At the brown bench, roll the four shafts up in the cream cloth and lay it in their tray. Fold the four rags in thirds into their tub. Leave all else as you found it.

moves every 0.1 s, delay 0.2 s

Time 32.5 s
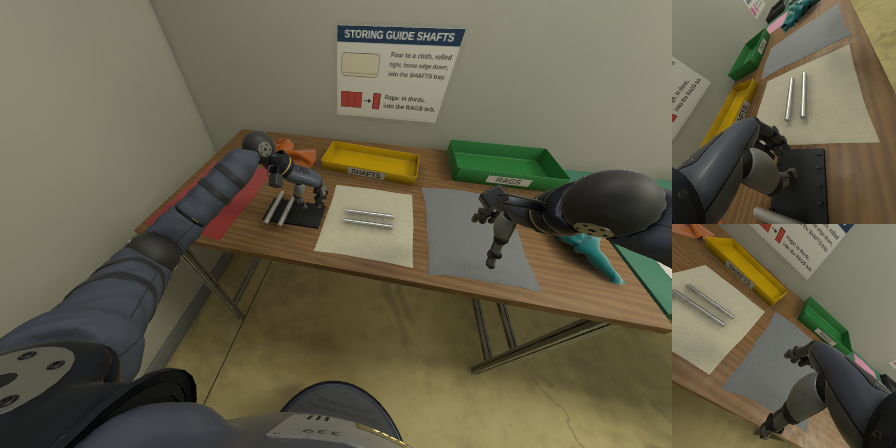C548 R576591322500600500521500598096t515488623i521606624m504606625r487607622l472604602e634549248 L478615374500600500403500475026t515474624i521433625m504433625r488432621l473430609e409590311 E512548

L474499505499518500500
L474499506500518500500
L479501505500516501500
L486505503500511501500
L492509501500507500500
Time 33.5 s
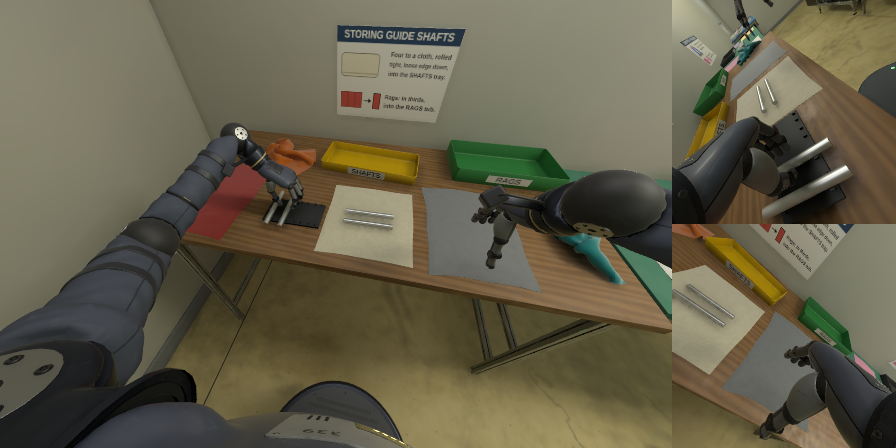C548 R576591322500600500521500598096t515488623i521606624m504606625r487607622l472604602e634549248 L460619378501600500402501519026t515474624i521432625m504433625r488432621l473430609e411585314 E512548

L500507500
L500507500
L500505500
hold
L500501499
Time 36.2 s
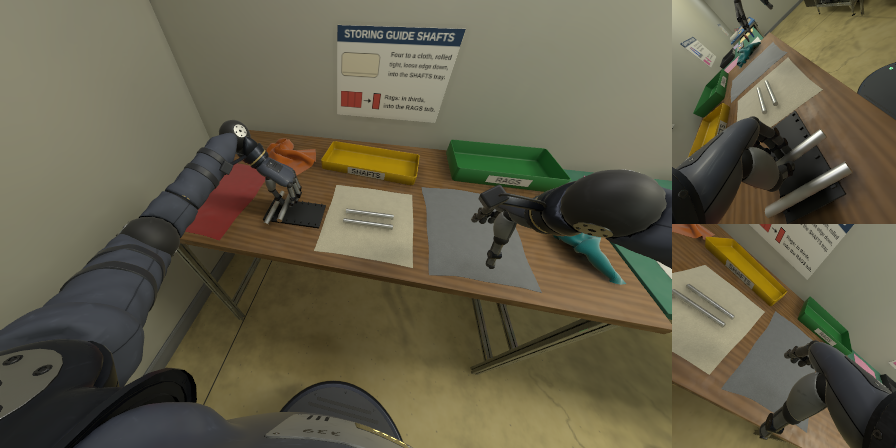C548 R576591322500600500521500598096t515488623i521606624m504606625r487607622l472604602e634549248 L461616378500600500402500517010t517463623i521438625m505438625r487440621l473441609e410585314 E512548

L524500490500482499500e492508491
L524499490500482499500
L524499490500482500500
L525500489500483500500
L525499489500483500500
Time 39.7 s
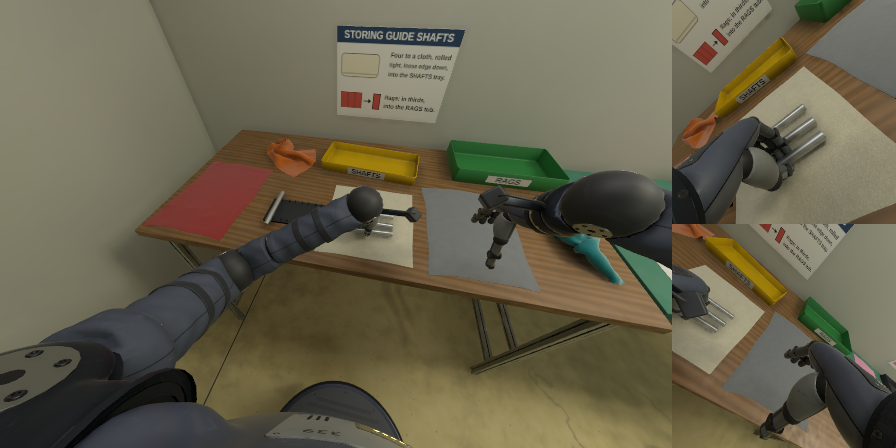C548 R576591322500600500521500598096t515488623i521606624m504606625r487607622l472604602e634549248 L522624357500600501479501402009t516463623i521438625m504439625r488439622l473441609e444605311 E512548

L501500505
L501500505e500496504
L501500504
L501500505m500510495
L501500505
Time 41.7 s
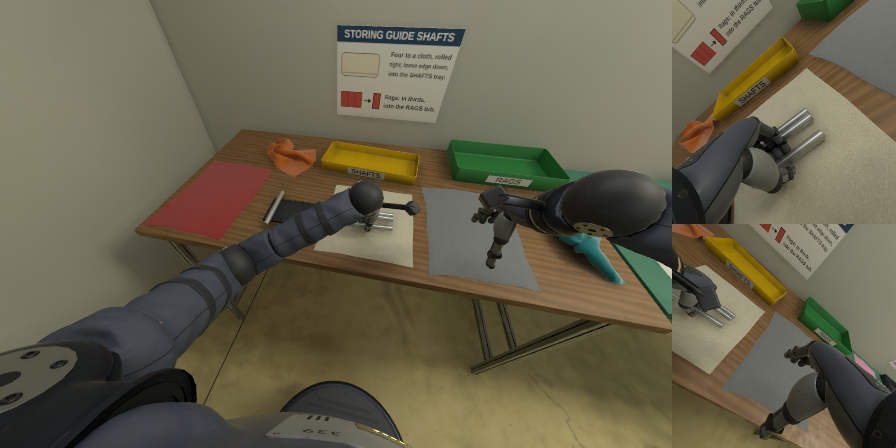C548 R576591322500600500521500598096t515488623i521606624m504606625r487607622l472604602e634549248 L523625362500600500479500402017t516467623i521434625m504435625r488435622l473438609e445603312 E512548

Lm499501500
hold
Lt500502500m500501500r500499500l500497500
Lt500503501i500499500l500494500
L500498500t500504501
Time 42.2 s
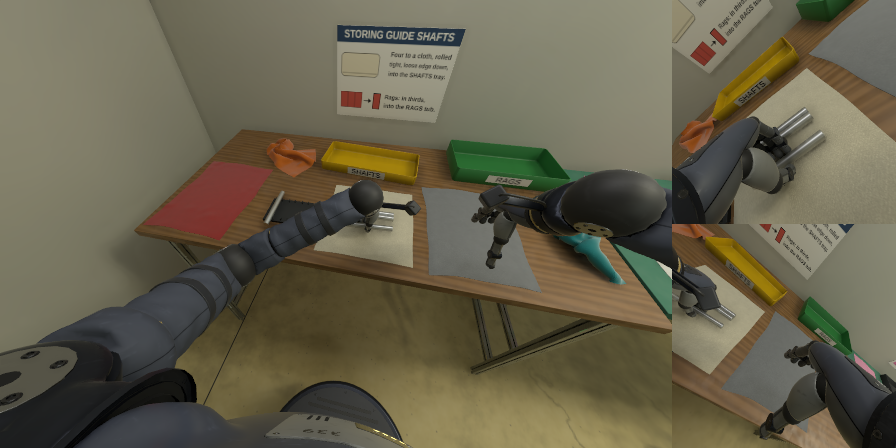C548 R576591322500600500521500598096t515488623i521606624m504606625r487607622l472604602e634549248 L523625362500600500479500402017t516467623i521436625m504434625r488435622l472437609e445603312 E512548

L500493500
L500489500i500499500
L500487500
L500487499
L500487499
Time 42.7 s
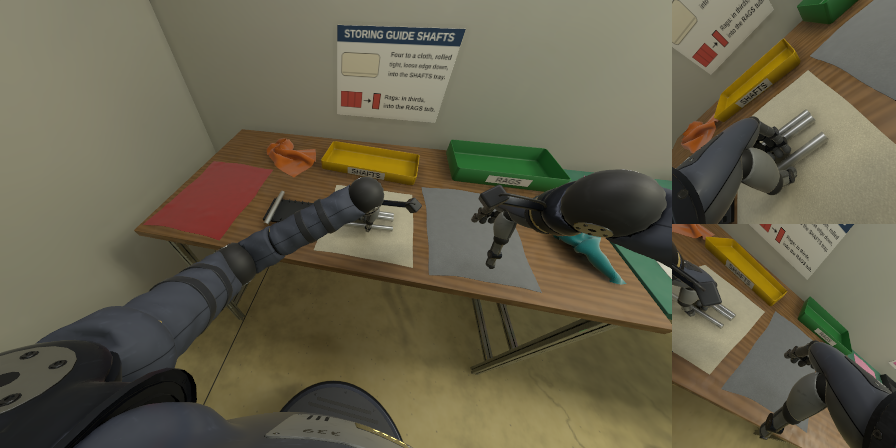C548 R576591322500600500521500598096t515488623i521606624m504606625r487607622l472604602e634549248 L523622362500600500479500402022t515471624i521435625m504434625r488434622l472431610e446602313 E512548

L496489501500502500500
L485493504500509500500
L474497507500515500500t500501500r500499500
L469499508500518500500
L468499508500518500500
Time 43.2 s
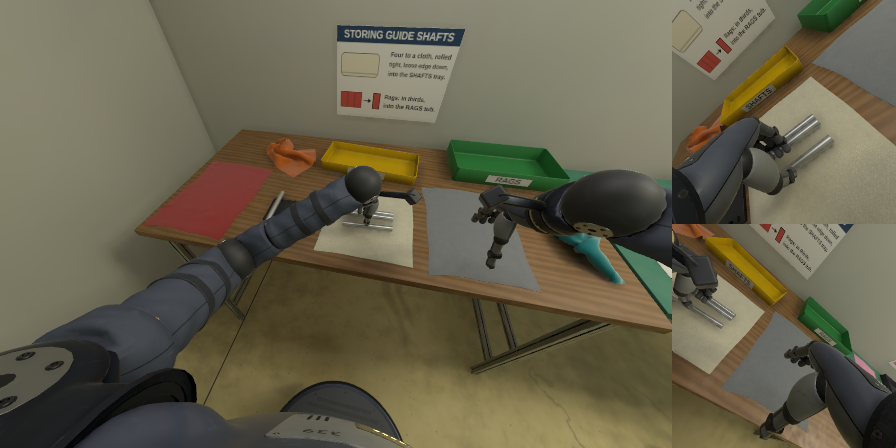C548 R575591322500600500521500598096t515488623i521606624m504606625r487607622l472604602e634549248 L520616362500600500474500403022t515471624i521434625m504434625r488434622l472431609e443600315 E512548

L469499507499518500500
L470499507499518500500i500499500m500499500
L470498508500518499500t500501500
L470499508500517499500
L470499508500517500500
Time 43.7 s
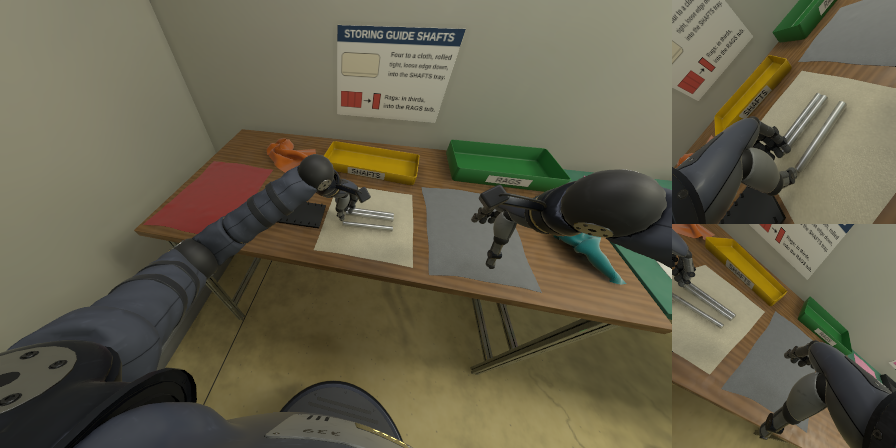C548 R576591322500600500521500598096t515488623i521606624m504606625r487607622l472604602e634549248 L503616367500600500441500419023t515472624i521434625m504434625r488433622l472431609e421597312 E512548

L470499508500518500500l500499500
L470499508500518500500
L469499508500518500500
L469498508500518500500
L469498507500518500500i500499500m500499500r500499500
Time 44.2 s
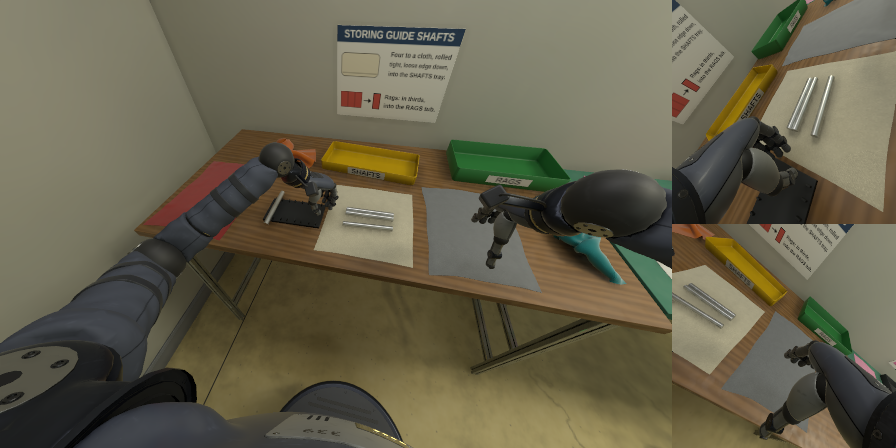C548 R576591322500600500521500598096t515488623i521606624m504606625r487607622l472604602e634549248 L487615371500600500418500443025t515473624i521433625m504433625r488433622l472430609e409593309 E512548

L470499507500518500500
L470499508500518500500
L470499508500518500500
L470499508500518500500t500501500
L470499508500518501500
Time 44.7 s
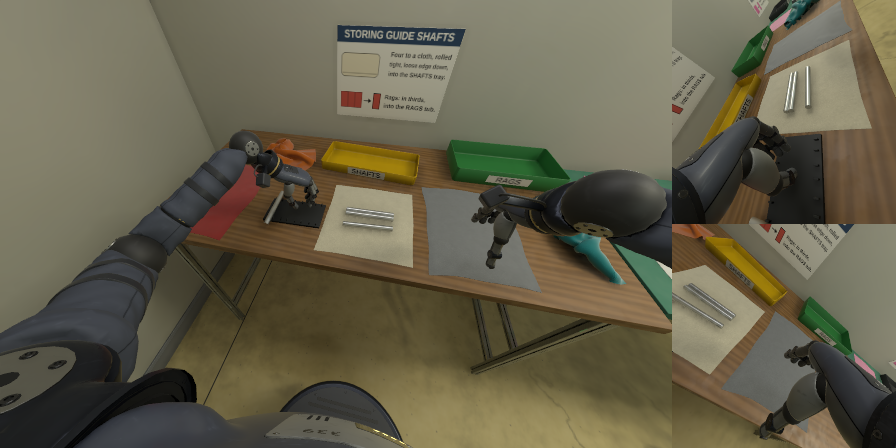C548 R576591322500600500521500598096t515488623i521606624m504606625r487607622l472604602e634549248 L470615375500600500404501473026t515473624i521433625m504432625r488432622l472430609e404588309 E512548

L470499508500518501500
L470499507500518500500
L473500506500517500500
L482504505500512501500
L490508503500508501500
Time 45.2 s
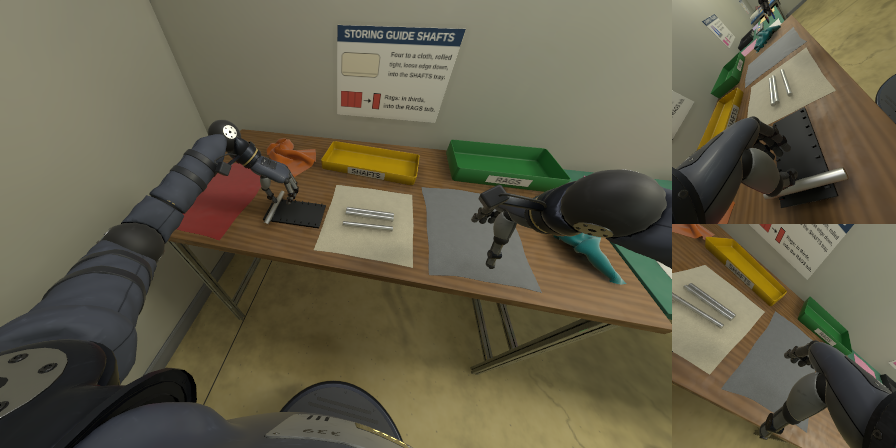C548 R576591322500600500521500598096t515488623i521606624m504606625r487607622l472604602e634549248 L456614379501600500400501503026t515474624i521432625m504432625r488432622l472430609e405584312 E512548

L493510501500506501500
L494509501500505500500
L496508501
L499508500
L500508500
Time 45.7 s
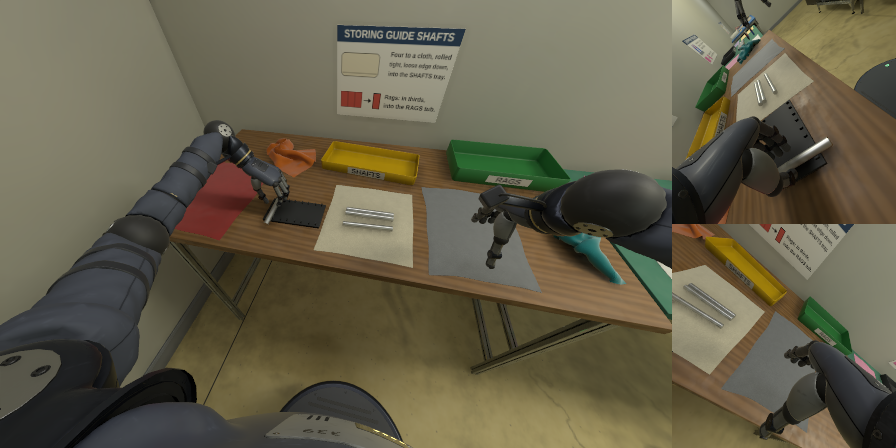C548 R576591322500600500521500598096t515488623i521606624m504606625r487607622l472604602e634549248 L449618380500600500402500519026t515474624i521433625m504432625r488432622l472430609e407582314 E512548

L500507500
L500507500
L500506500
hold
hold
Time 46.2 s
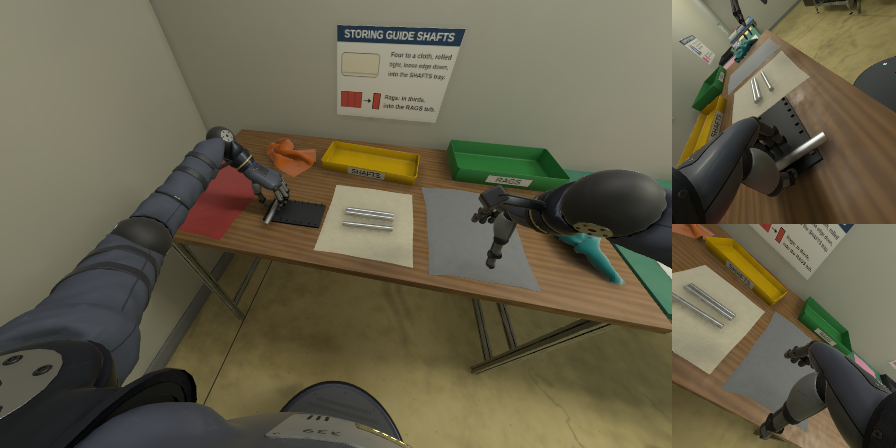C548 R576591322500600500521500598096t515488623i521606624m504606625r487607622l472604602e634549248 L449622380500600500402500519026t515474624i521433625m504432625r488432622l472430609e408584314 E512548

L501500499t500499500i500501500m500501500r500502500l500502500
Lt500496500r500503500l500503500
Lt500500501i499500500m500500501r500501500l500501500
Lt500495499i500502500m500501500r500502500l500502500
Lt501483495i500509498m500505499l500501500
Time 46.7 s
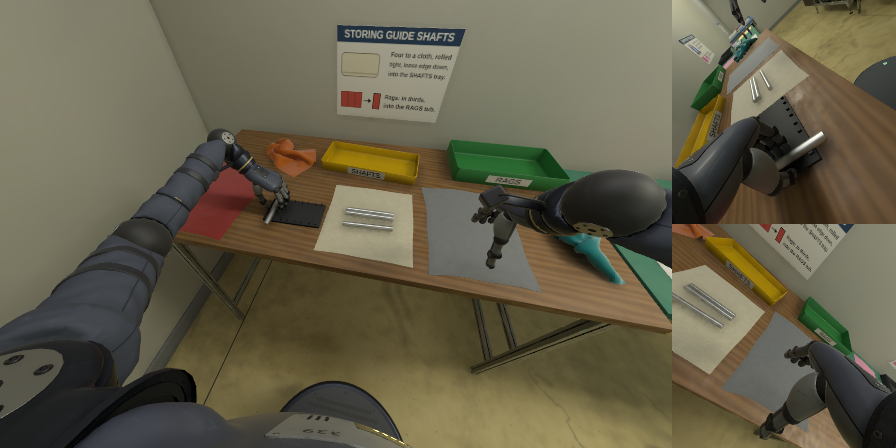C548 R576591322500600500521500598096t515488623i521606624m504606625r487607622l472604602e634549248 L449623380500600500402500519024t515472624i521433625m504433625r488434622l472432610e408584313 E512548

Lt500498500i500503500m500503500
Lt501494498i500503499m500502499r500504500l500503500
Lt501487496i499507498m500503499
Lt503474489i499513495m500506497
Li499513495r500505498
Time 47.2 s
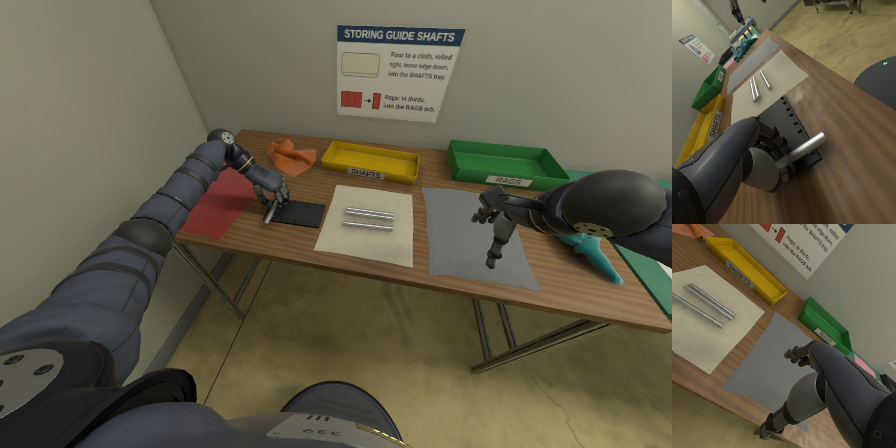C548 R576591322500600500521500598096t515488623i521606624m504606625r487607622l472604602e634549248 L449623380500600500402500519013t516465623i521437625m504436625r488437622l472435610e408584313 E512548

Lt503476489i500515494m500508497r500506498l500503500
Li500516495
hold
hold
hold
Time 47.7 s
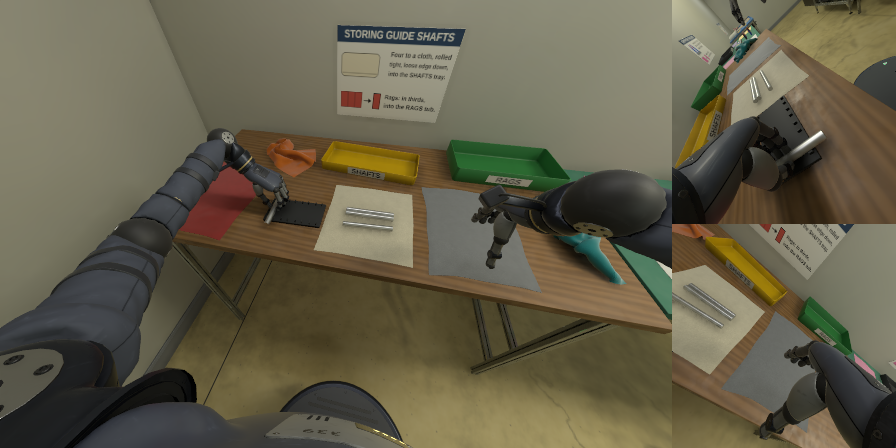C548 R576591322500600500521500598096t515488623i521606624m504606625r487607622l472604602e634549248 L449623380500600500402500519009t516462622i521438625m504437624r487439622l472439610e408584313 E512548

L500496500
L500491500
L500488500t502475489i499518494m501509498l500502500
L500487500t501478490i499518493
L499488500t502488495i500511496r500501500
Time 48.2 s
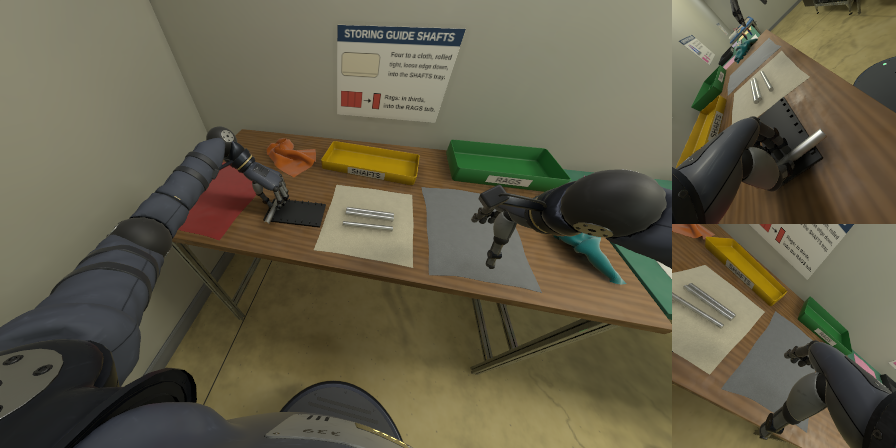C548 R576591322500600500521500598096t515488623i521606624m504606625r487607622l472604602e634549247 L449620380500600500402500519000t517452619i521443623m504442623r488443621l472439610e407583314 E512548

L501489499500499500500t503487494i500513495m500503499r500501500
L512493495500493500500t499513506i501500501m500498502r500500501e492500495
L523497491500486500500i500501501
L528499488500483500500t500505503
L529500487500482500500t502488496i499506498m500503499
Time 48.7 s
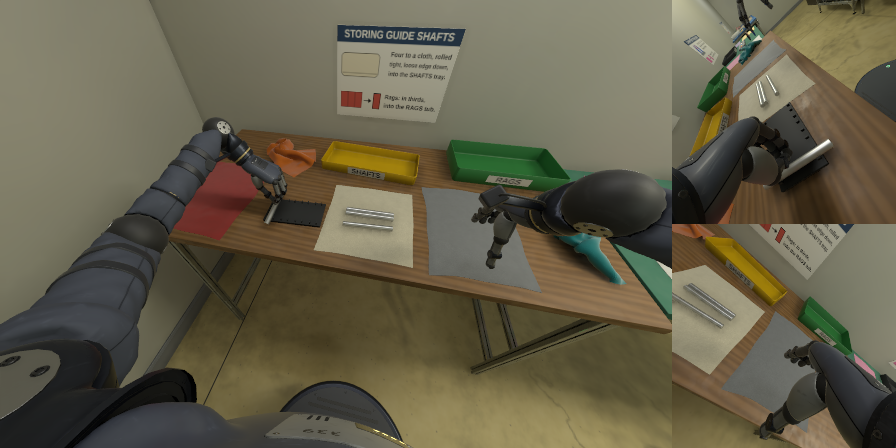C548 R576591322500600500521500598096t515488623i521606624m504606625r487607622l472604602e634549247 L452615379500600500401500512000t516454621i521443625m504445624r488444621l472441609e405583312 E512548

L529500487500482500500t500503501i500501500m500500501
L529500487500482500500
L529499488500482499500
L529499488500482499500
L529500487500483500500
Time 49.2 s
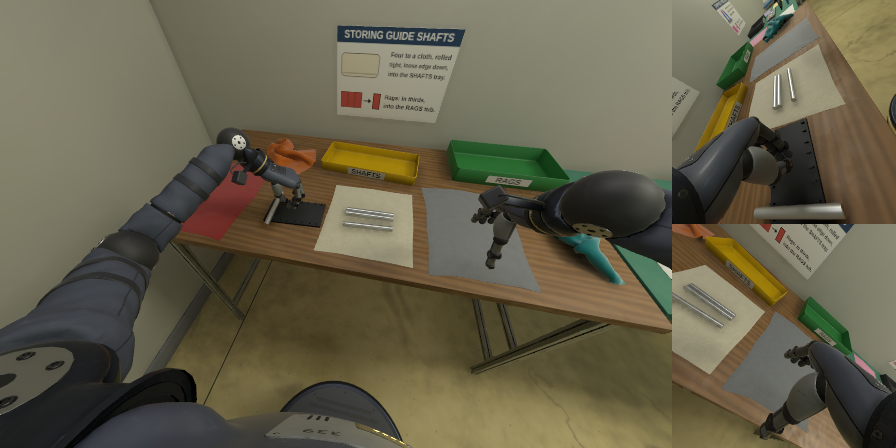C548 R576591322500600500521500598096t515488623i521606624m504606625r487607622l472604602e634549248 L468615372499600500402500479002t515461624i521444625m504444625r488443621l472441609e402589307 E512548

L529500488500483500500
L529500488500482499500
L529500488500482500500
L529499487500482500500
L529499488500482500500
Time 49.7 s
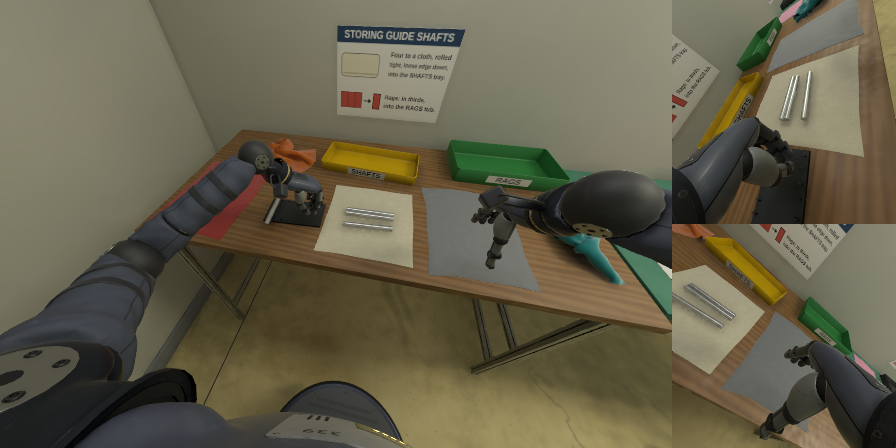C548 R576591322500600500521500598096t515488623i521606624m504606625r487607622l472604602e634549248 L483615366500600500414500449003t515462624i521444625m504444625r488443621l472441609e405593307 E512548

L529500488500482500500
L529499488500482500500
L529499487500482500500
L529499487500483500500
L529499488500483500500
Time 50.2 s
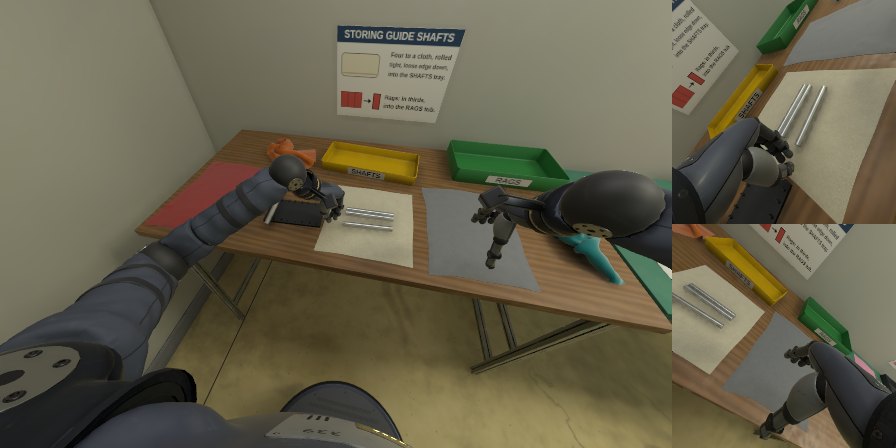C548 R576591322500600500521500598096t515488623i521606624m504606625r487607622l472604602e634549248 L499615359500600500435500424003t515462624i521444625m504444625r488443621l472441609e417597310 E512548

L529500488500482500500
L529500487500482500500
L527501488500483500500
L520505492500486500500
L513510496500490500500
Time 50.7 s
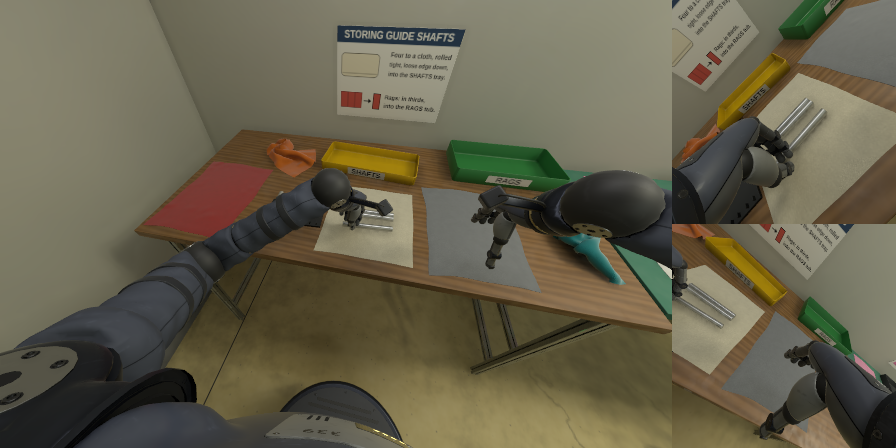C548 R576591322500600500521500598096t515488623i521606624m504606625r487607622l472604602e634549248 L514615353500600500463500407004t515462624i521444625m504444625r488443621l472441609e436601313 E512548

L509512498500491500500
L507512498500492500500
L504511499500495501500
L502510500
L500509501500500500500
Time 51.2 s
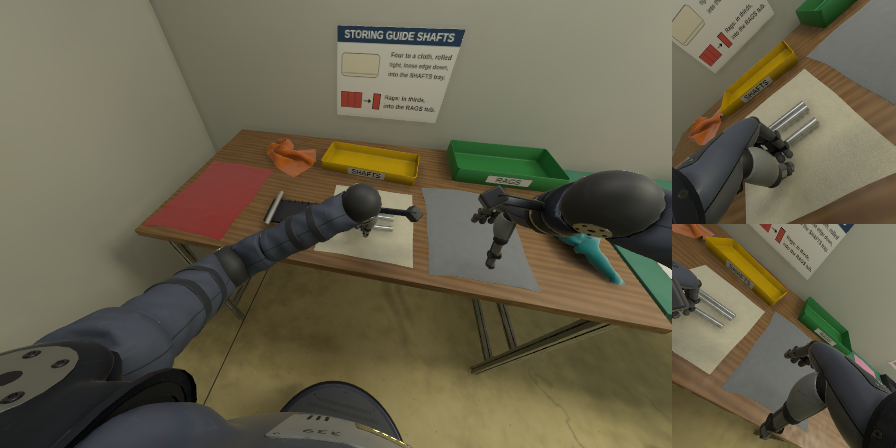C548 R576591322500600500521500598096t515488623i521606624m504606625r487607622l472604602e634549248 L521620351500600500481500402004t515462624i521444625m504444625r488443621l472441609e443604311 E512548

L500508501
L500505502
L501503503
L501502504
L500501504
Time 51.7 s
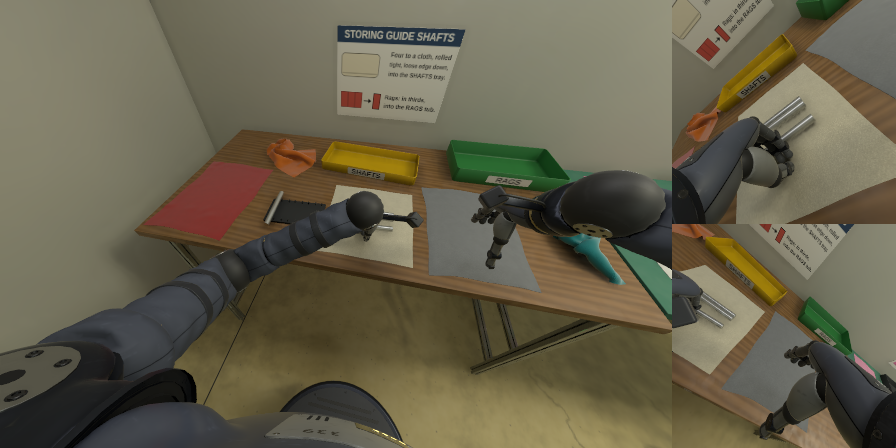C548 R576591322500600500521500598096t515488623i521606624m504606625r487607622l472604602e634549248 L521624352500600500482500402004t515462624i521444625m504444625r488443621l472441609e443605311 E512548

L500500504
L501500504e499497503
L501500504
L501500505
L501500505
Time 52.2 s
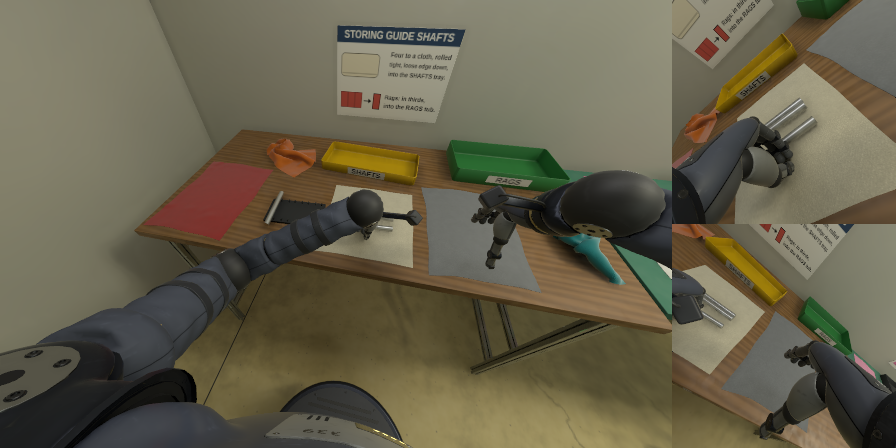C548 R576591322500600500521500598096t515488623i521606624m504606625r487607622l472604602e634549248 L522624354500600500482500402003t515462624i521444625m504444625r488443621l472441609e443604312 E512548

L501500505m499500500
L501500505
L501500505
L500501503
L500502501t500503500i500497500m500496500r500497500l500497500
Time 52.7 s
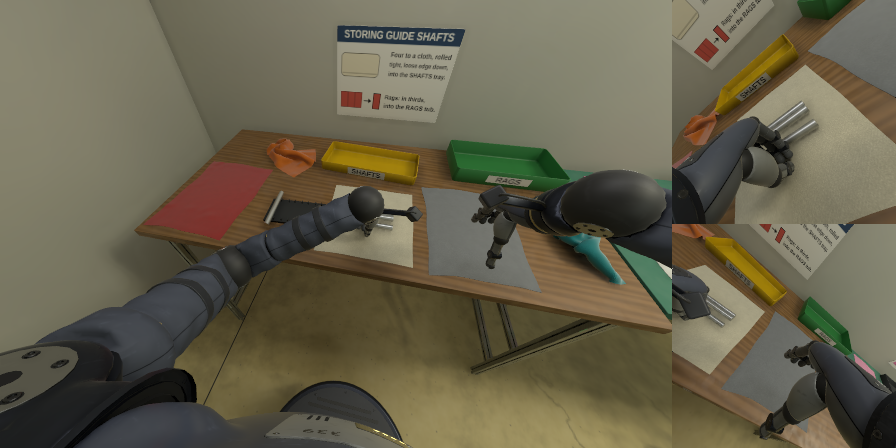C548 R576591322500600500521500598096t515488623i521606624m504606625r487607622l472604602e634549248 L522624357500600500482500402003t515462624i521444625m504444625r488443621l472441609e444603312 E512548

Lm501495500
hold
hold
Lt500503500i500497500m500498500r500497500l501498500
hold
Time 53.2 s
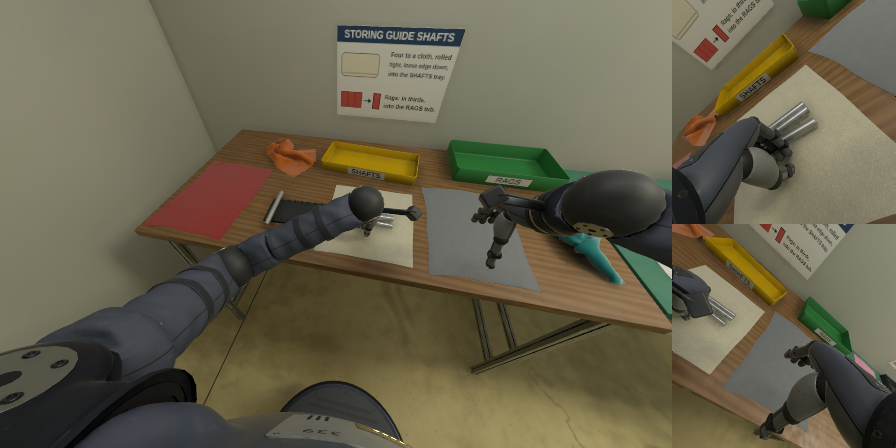C548 R576591322500600500521500598096t515488623i521606624m504606625r487607622l472604602e634549248 L522625357500600500482500402009t515465624i521441625m504440625r488441621l472438609e444603312 E512548

Ll500498500
hold
Lt500502500i500498500m500498500r500498500l500498500
hold
Lt501504500i500496500m500496500r500496500l500496500
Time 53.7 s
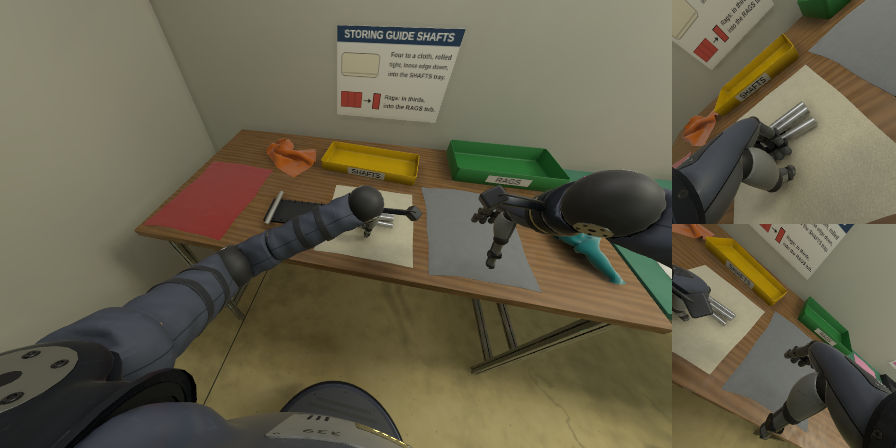C548 R576591322500600500521500598096t515488623i521606624m504606625r487607622l472604602e634549248 L522625357500600500482500402015t515468624i521439625m504438625r488438621l472436610e444603312 E512548

hold
Lm500497500
L500500501t500501500
hold
hold
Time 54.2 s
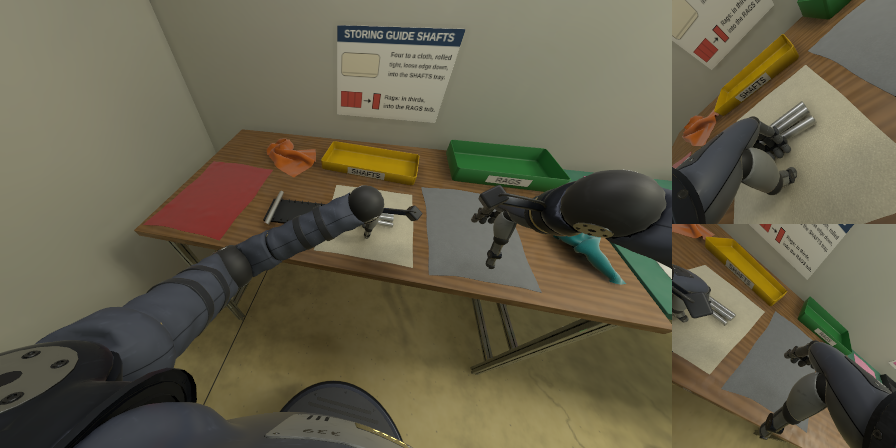C548 R576591322500600500521500598096t515488623i521606624m504606625r487607622l472604602e634549248 L522625357500600500482500402023t515472624i521434625m504434625r488434621l472432610e444603312 E512548

Lm499499500
hold
Lm500500501
Lm500501500
hold
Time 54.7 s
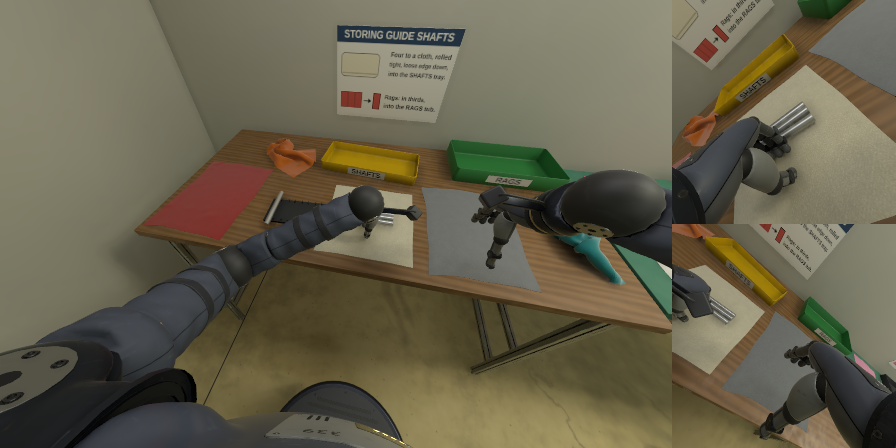C548 R576591322500600500521500598096t515488623i521606624m504606625r487607622l472604602e634549248 L522625357500600500482500402024t515472624i521434625m504433625r488433621l472432610e444603312 E512548

hold
hold
L499495498
L499489497
L499486497
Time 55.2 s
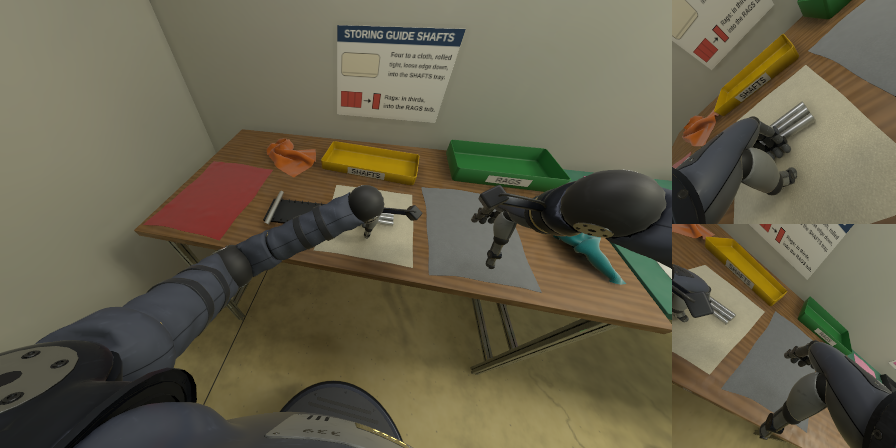C548 R576591322500600500521500598096t515488623i521606624m504606625r487607622l472604602e634549248 L522625357500600500482500402023t515472624i521434625m504434625r488433621l472432610e444603312 E512548

L500487497
L500487497
L497488497500501500500
L487492502500507500500
L476496508500514499500i500499500m500499500
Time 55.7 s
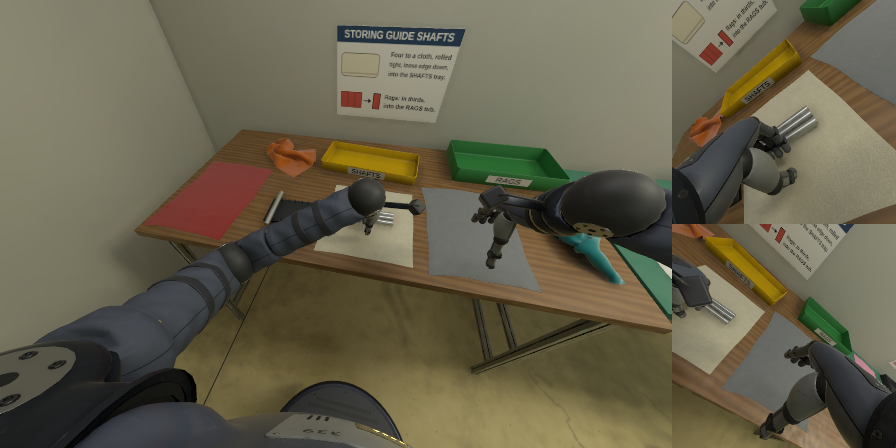C548 R576591322500600500521500598096t515488623i521606624m504606625r487607622l472604602e634549248 L522619356500600500482500402023t515472624i521434625m504434625r488433621l472432610e445602313 E512548

L470499510500518499500
L469499511500518499500t500501500r500499500l500499500
L470499511501518499500e460492496
L471499510501518499500
L470498510500517499500
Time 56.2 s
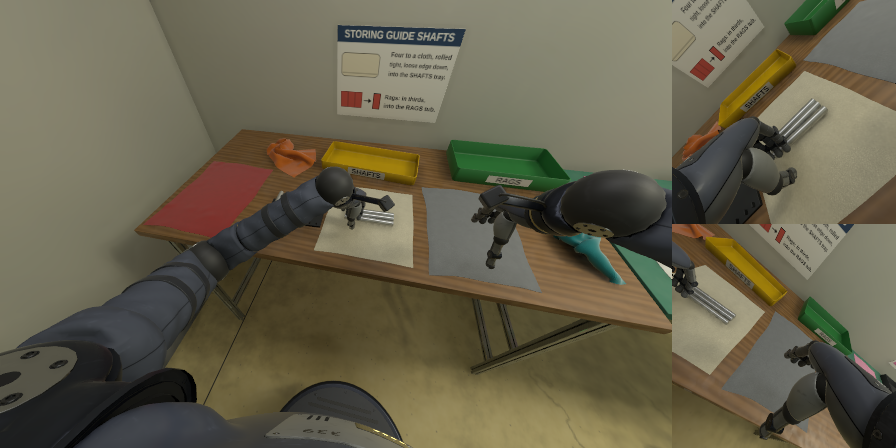C548 R576591322500600500521500598096t515488623i521606624m504606625r487607622l472604602e635549247 L509616360501600500456501410024t515473624i521433625m504433625r488433621l472431610e425599312 E512548

L470498510500517499500t500501500i500499500l500499500
L470499511500518499500
L470500511500518500500m500499500r500499500
L470499511500518500500
L470498510501517499500
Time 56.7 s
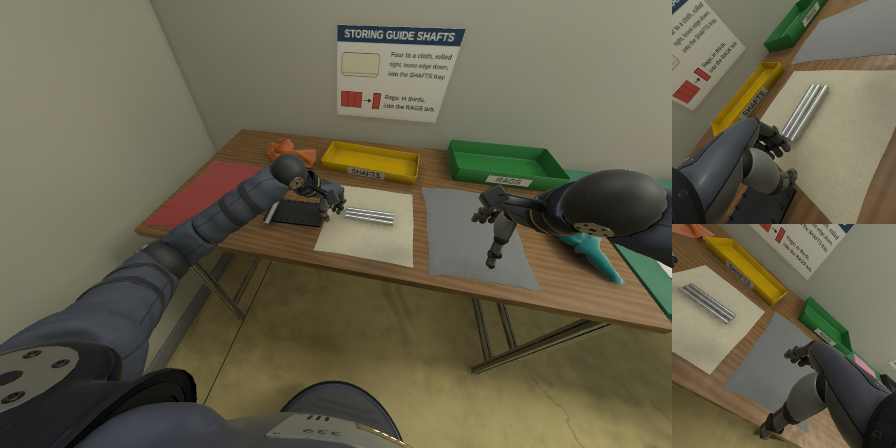C548 R576590322500600500521500598096t515488623i521606624m504606625r487607622l472604602e634549248 L493615365502600501429502430026t515474624i521433625m504433625r488432621l472430610e409594309 E512548

L470499510501517499500
L470499510500518499500t500501500i500499500l500499500
L470499511500518500500
L471499511500518500500m500499500r500499500
L471499511501518500500
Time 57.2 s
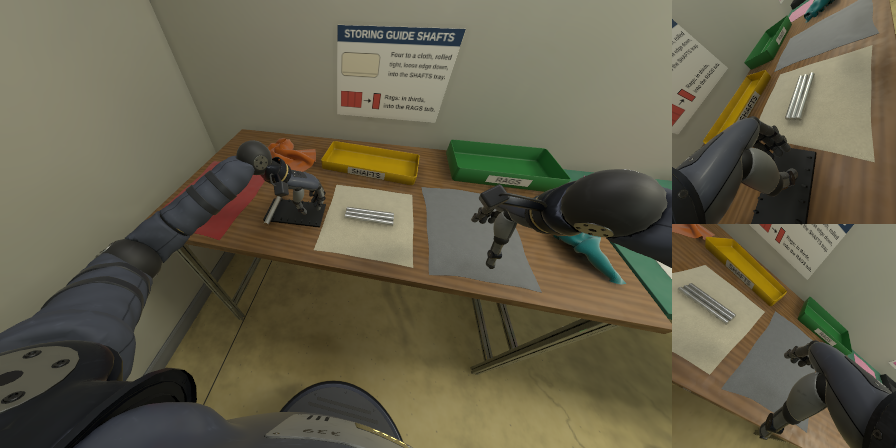C548 R576590322500600500521500598096t515488623i521606624m504606625r487607622l472604602e634549248 L477615371504600501410504456027t515474624i521432625m504432625r488432621l472430610e401589306 E512548

L470498511501518499500t500501500l500499500
L470499510500518499500
L471499510500518500500i500499500
L471499511501518500500
L472500510501517500500
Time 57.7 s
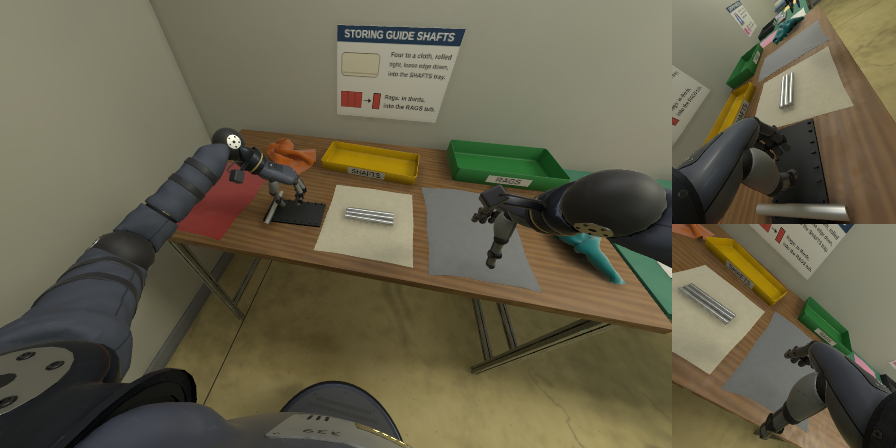C548 R576590322500600500521500598096t515488623i521606624m504606625r487607622l472604602e634549248 L461614376505600500401505488029t515475624i521431625m504431625r488431621l472429609e402585309 E512548

L480504506500513500500
L489507503500508500500
L493509502500505501500
L494510501500505501500
L496510501
